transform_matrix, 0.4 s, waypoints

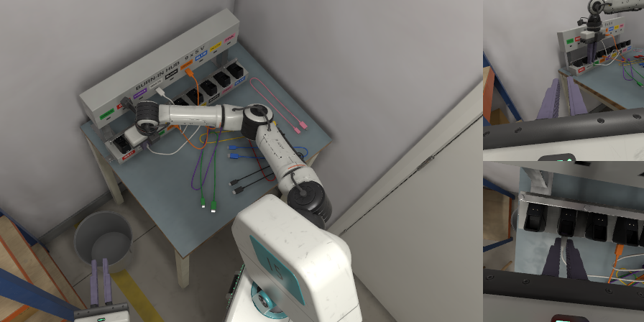R 566 -371 852, 14 -7 -99, -49 -87 0, 12. L 496 43 966, 51 -84 -17, -86 -51 -3, 16. Base. Camera 185 185 2254, 5 -40 -91, -93 -35 10
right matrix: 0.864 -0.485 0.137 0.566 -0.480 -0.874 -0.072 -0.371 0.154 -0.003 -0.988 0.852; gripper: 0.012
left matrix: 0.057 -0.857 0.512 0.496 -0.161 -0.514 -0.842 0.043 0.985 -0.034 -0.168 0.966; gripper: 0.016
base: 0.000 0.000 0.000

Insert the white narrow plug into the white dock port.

right matrix: 0.864 -0.485 0.136 0.564 -0.480 -0.874 -0.072 -0.370 0.154 -0.003 -0.988 0.851; gripper: 0.023
left matrix: 0.051 -0.861 0.505 0.496 -0.168 -0.506 -0.846 0.043 0.984 -0.042 -0.171 0.966
